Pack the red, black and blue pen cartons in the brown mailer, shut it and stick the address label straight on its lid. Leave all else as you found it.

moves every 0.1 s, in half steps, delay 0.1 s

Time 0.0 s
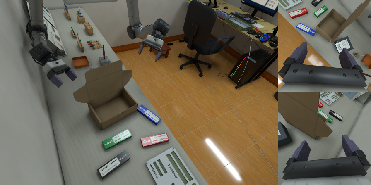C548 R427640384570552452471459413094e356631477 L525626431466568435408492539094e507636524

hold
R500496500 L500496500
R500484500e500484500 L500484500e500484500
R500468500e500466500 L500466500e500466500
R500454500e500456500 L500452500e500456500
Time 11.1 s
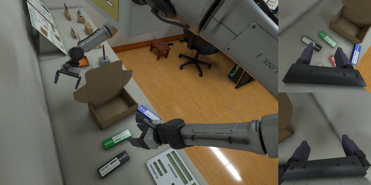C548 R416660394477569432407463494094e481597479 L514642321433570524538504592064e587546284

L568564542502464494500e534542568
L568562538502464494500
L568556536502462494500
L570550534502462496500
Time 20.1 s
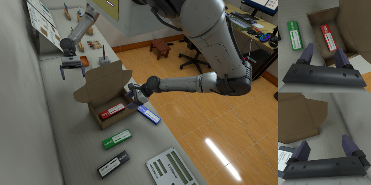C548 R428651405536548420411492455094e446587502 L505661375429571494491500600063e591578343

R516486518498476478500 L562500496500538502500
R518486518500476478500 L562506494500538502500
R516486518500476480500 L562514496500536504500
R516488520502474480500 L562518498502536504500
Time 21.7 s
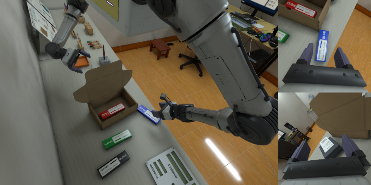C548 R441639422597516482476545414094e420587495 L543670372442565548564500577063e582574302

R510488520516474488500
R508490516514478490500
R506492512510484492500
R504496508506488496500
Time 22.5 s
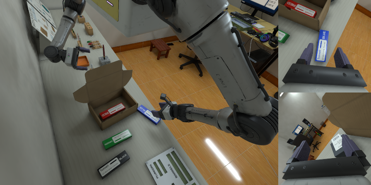C548 R443637426600509502497555417094e417588491 L542671373442565548563500577063e582575303

L466552526498502500500
L458568530
L462570528
L472562518
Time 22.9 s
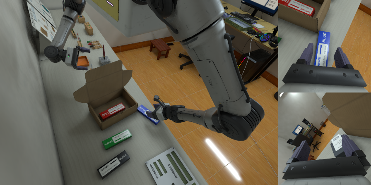C548 R443636426600509502497556417094e417588491 L535683378442565548564500577063e575586311

L486544510
L494526504
L498512502
hold
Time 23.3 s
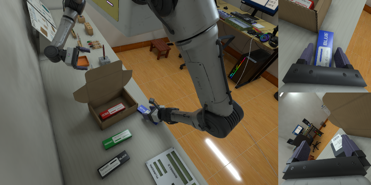C548 R443636426600509502497556417094e417588491 L533690380442566548564500577063e570591314

hold
L500500500500500500474
hold
hold
hold
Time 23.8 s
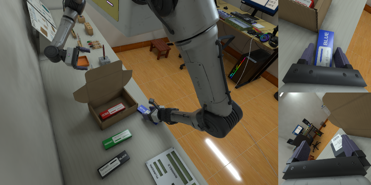C548 R443636426600509502497555417094e417588491 L532690380442566548564500577051e570592314

hold
hold
L500498500
L504490500
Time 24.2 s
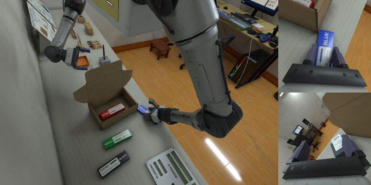C548 R443636426600509502497555417094e417588491 L532690380442566548564500577045e570591314

L508482500
L512470498500498500500
L512458494500494500500
L514452494500488500500
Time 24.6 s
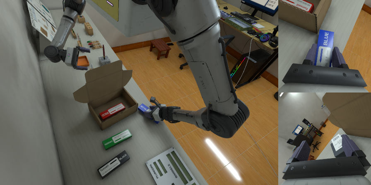C548 R443636426600509502497555417094e417588492 L534684379441566547563500578045e575587313

L512452492500482500500
L508458492500474500500
L504464488500468500500
L500470488500464500500
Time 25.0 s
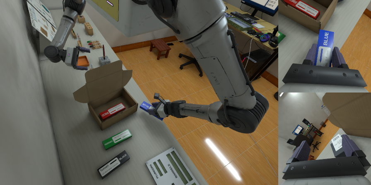C548 R443636426600509502497555417094e417588491 L536674377433566534545500589045e584579314

L500472488500464500500
L500472488500462500500
L500472488498462500500
L500472488498462500500
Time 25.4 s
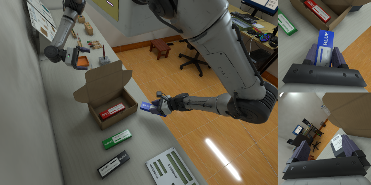C548 R443636426600509502497555417094e417588492 L536669375427566517523500597045e590575320

L496472488500462500500
L482478490500464500500
L462482494500464500500
L438490500500466502500
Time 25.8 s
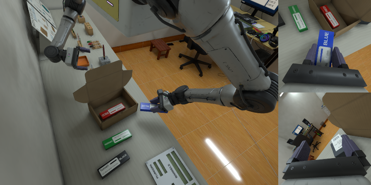C548 R443636426600509502497555417094e417588491 L533664373425567497496500600045e594572327

L418494504500468502500e492524558
L404498506498468500500e482534568
L396500507500468500500
L394500509500468500500
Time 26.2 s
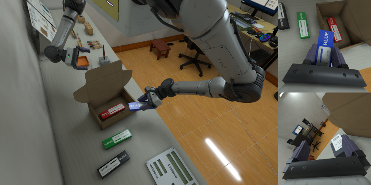C548 R443636426600509502497555417094e417588492 L511664374428566477470500595045e591579341

L392500509500468502500
L394500509500468502500
L398502509500470500500
L410502508500474500500
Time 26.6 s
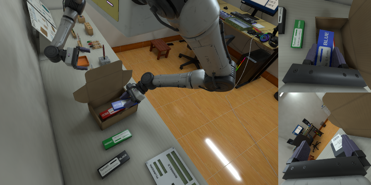C548 R443636426600509502497556417094e417588492 L491664375434566463451500587045e580587360

L424500506500478500500
L446500504500482500500
L466498504500488500500
L484498502
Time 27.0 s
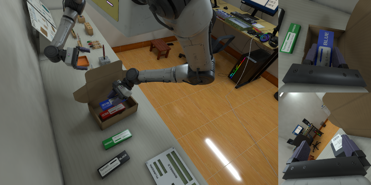C548 R443636426600509502497556417094e417588492 L479664377440566455440500580045e571592370

hold
hold
hold
L500516500
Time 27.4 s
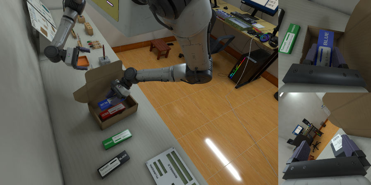C548 R443636426600509502497555417094e417588492 L478664377440566455440500580045e570592370

L500534498
L500558498
L500572500e460530484
L500572500
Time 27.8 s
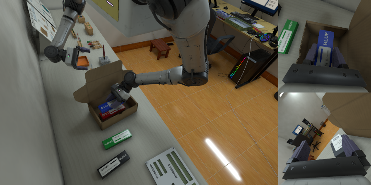C548 R443636426600509502497556417094e417588492 L478675376439565454440500580045e565596368

L500558498
L502538502
L500522502500500500515
L500508500
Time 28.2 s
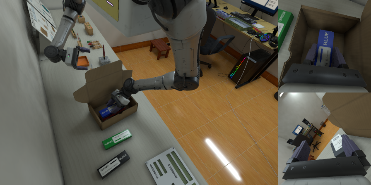C548 R443636426600509502497556417094e417588491 L478684376439565454440500580045e559600367

hold
hold
hold
hold
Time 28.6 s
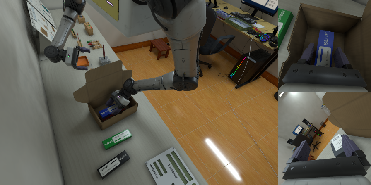C548 R443636426600509502497555417094e417588491 L478684376439565454440500580060e559600367

hold
L500492500
L500482500
L502464500
L502450496
L506442484
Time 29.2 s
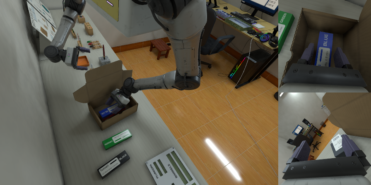C548 R443636426600509502497555417094e417588491 L478679376439565454440500580060e564597368

L510442466500500502503
L518452444498498502500e546480468
L522464426
L526478412496500504500
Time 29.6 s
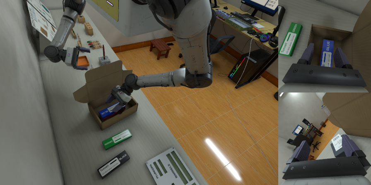C548 R443636426600509502497555417094e417588492 L481667365440565454439500579063e573592362

L529486402496500506500
L531494398
L531498398498500504500e528486426
L531504400496500504500e522486426
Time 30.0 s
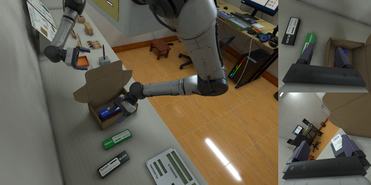C548 R443636426600509502497555417094e417588492 L488665345437562453440500580063e580589348

L533510398496498504500e518486430
L533516400496498504500e512486436
L532518404
L528516414498500502500
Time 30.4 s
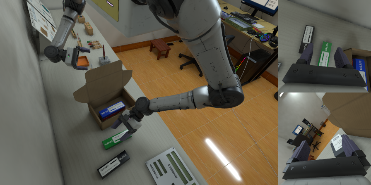C548 R443636426600509502497555417094e417588492 L494668326436559451439500579063e583586334

L524514428498500502500
L518510450498500502500
L512506468
L506502486
